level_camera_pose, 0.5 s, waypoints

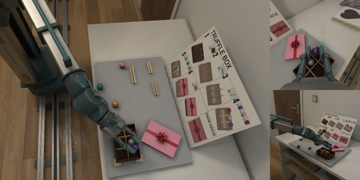R 65 728 168, 71 52 -47, -57 3 -82, 26. Camera 837, 8 88 47, 100 -9 0
R516682292571552453443503418026

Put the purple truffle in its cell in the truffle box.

R517691289567558454443500418025
